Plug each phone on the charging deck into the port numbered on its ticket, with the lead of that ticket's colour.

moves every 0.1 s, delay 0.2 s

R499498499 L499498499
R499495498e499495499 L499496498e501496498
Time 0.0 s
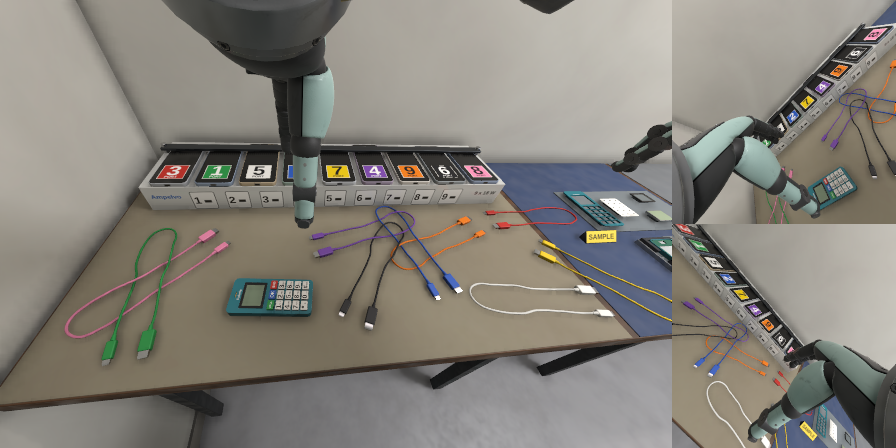C546 R582530293500600500485500599081t513490603i518589604m503590605e628518218 L494529292500600500516500401081t513510603i518411604m503410605e424493257 E490522

R500489497501500500500e496482491 L500490497501500500500e501485491
R500483495e495470486 L500482495e502475486
R499477495501500500500e496463488 L499476494501500500500e502469484
R499473496e497461492 L499473496e503468484
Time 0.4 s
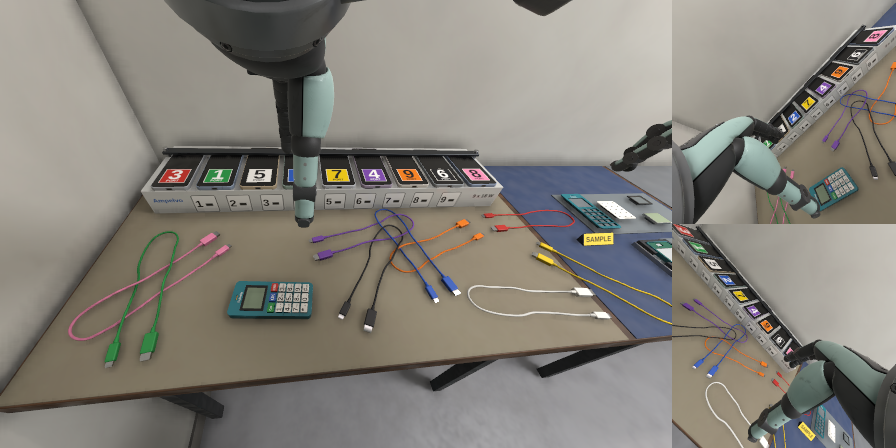C545 R582530294500600500485500599081t513490603i518589604m503590605e627517217 L494529293500600501516501401081t513510603i518411604m503410605e424492256 E490522

R499471499e497463495 L499472499e504470486
R500476500e499469498 L499476501e503475490
R499479500e501473499 L499479501e502477492
R499480500e502474499 L499481500e502478493
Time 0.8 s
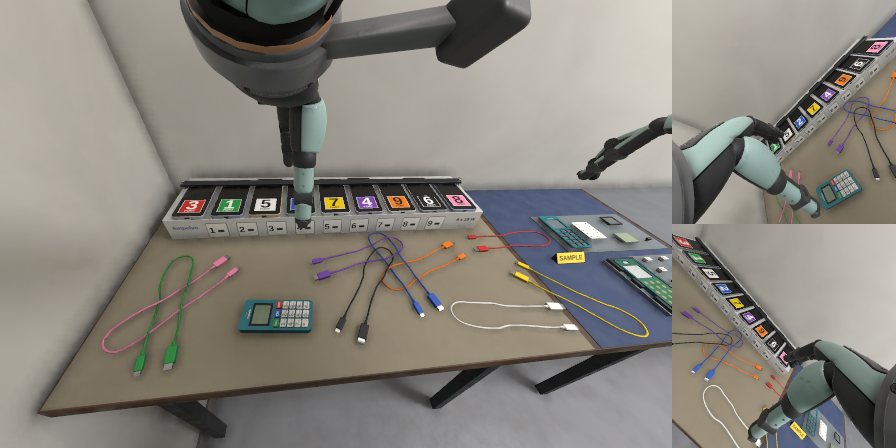C541 R580533302500600501484499599081t513490603i518589604m503590605e624515222 L493532300499600501516501401081t513510603i518411604m503410605e424492256 E490522

R499480499e502475500 L499480498e502478493
R499479498e502476501 L499480498e502478493
R499479499e502477502 L499479499e503479494
R499482500e503479503 L499481500e502480495
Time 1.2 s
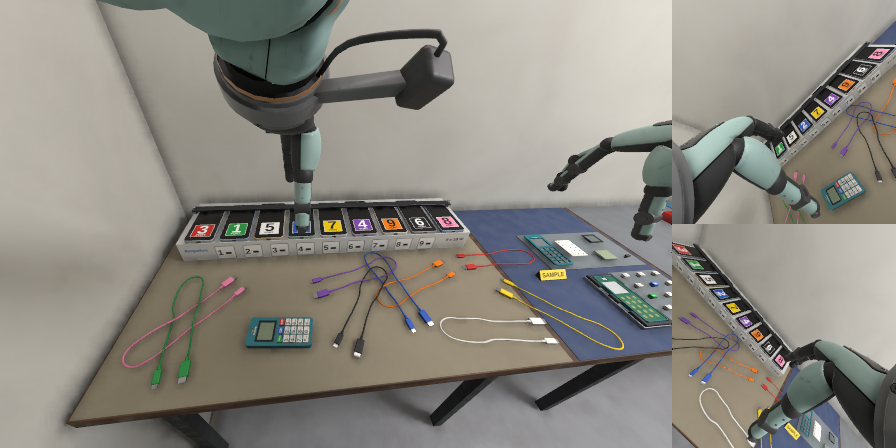C538 R579537310500600501484499599081t513490603i518589604m503590605e623516228 L491536308500600501516501401081t513510603i518411604m503410605e424494259 E490522

R499481500e503479503 L499481500e503480495
R499480500e503480504 L499481500e503480495
R499481499e503481504 L499482499e503480495
R499481499e503482505 L499481500e503480495
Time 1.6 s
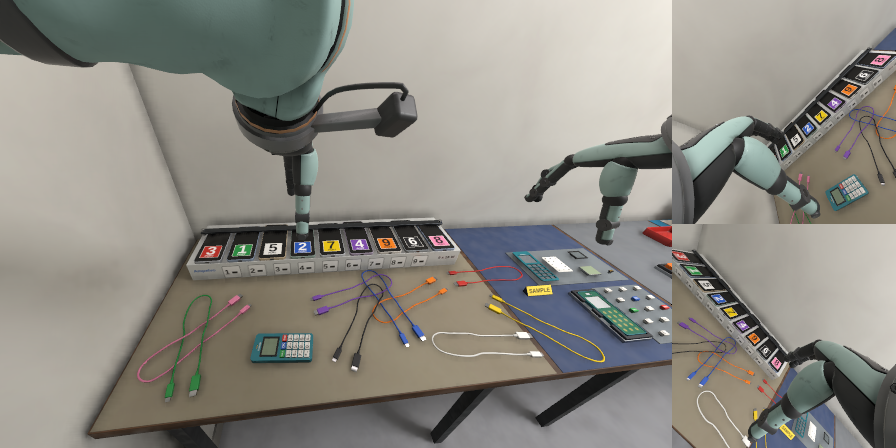C534 R578541318500600501484499599081t513490603i518589604m503590605e622518235 L490540315500600501517501401081t513510603i518411604m503410605e424497263 E490522

R499482500500500500500e503482505 L498482501e503481496
R499487501e503482504 L498488501e502483498
Re501488502 L499495500499500499500e502491500
R499499500500500500500 L499499500
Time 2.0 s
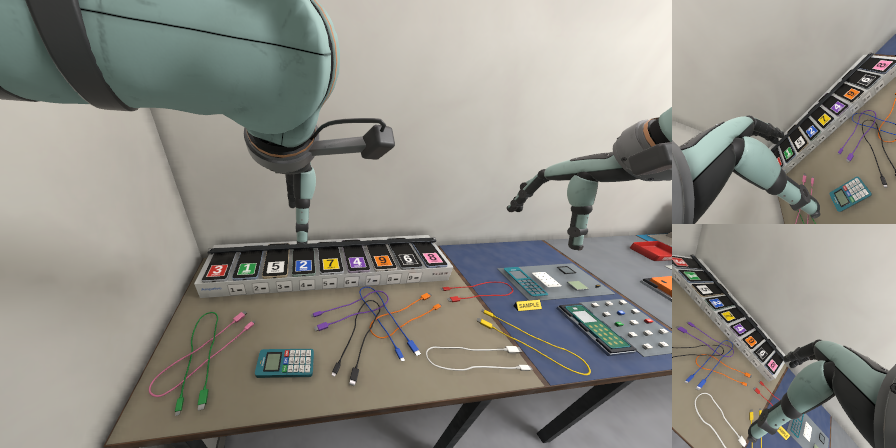C532 R576545325500600500484500599081t513490603i518589604m503590605e622521243 L489544322499600501517501401081t513510603i518411604m503410605e424499267 E490522

hold
hold
R499496498500500500500
hold
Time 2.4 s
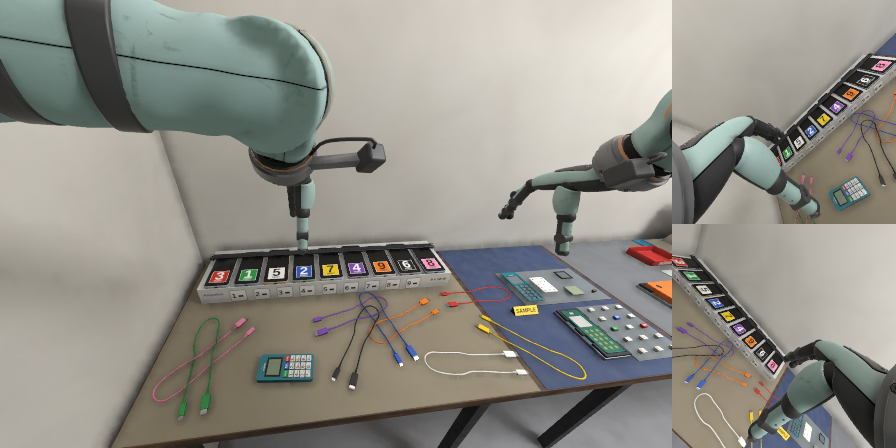C531 R576548327500600500484500599081t513490603i518589604m503590605e622520245 L488547324500600500517500401081t513510603i518411604m503410605e424499268 E490522

Lm500501500
R500498497 Li498500500m500516499
Li497500500m500537488
Li496500500m501548468
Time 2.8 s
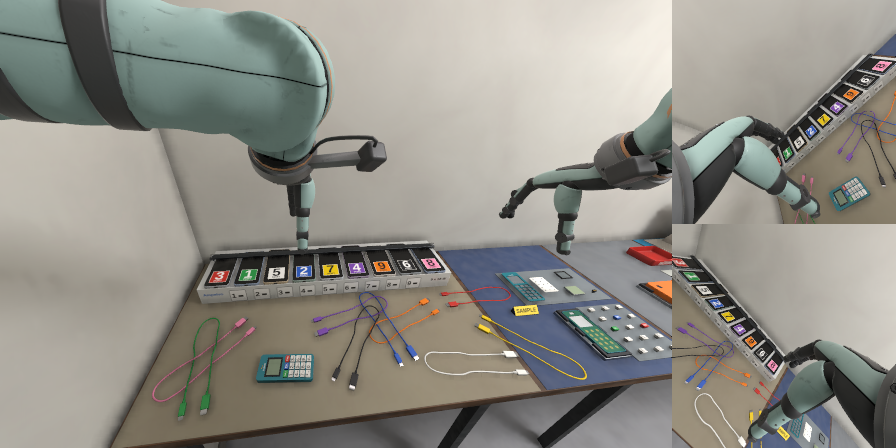C531 R576547327500600500484500599081t513490603i518589604m503590605e622520245 L488546324500600500517500401081t513510603i518411604m503411605e424499268 E490522

Li496500500m502538463
Li498500500m502518471
Li499500500
Lm500502494
